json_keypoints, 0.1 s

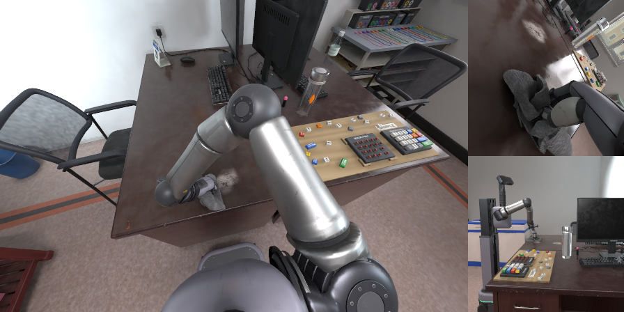R 366 34 13, 1 0 -100, 51 -86 1, 0, tips 15 40 101, 20 48 105, 3 45 104, -10 42 103. Base. Camera 119 -15 572, 56 -13 -82, -22 -97 0
{"arm": {"points": [365.2, 34.5, 133.2, 360.8, 42.6, 13.1, 370.9, 25.3, 13.2], "thumb": [14.7, 40.4, 101.2], "index": [20.1, 48.3, 105.1], "middle": [3.4, 44.6, 104.5], "ring": [-10.5, 41.8, 102.6]}, "base": [0.0, 0.0, 0.000]}

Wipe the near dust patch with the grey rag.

{"arm": {"points": [372.5, -27.3, 129.6, 367.4, -18.9, 9.6, 377.5, -36.1, 9.6], "thumb": [16.3, 57.3, 92.1], "index": [16.8, 33.0, 98.3], "middle": [4.2, 38.1, 101.3], "ring": [-10.4, 42.6, 102.6]}}
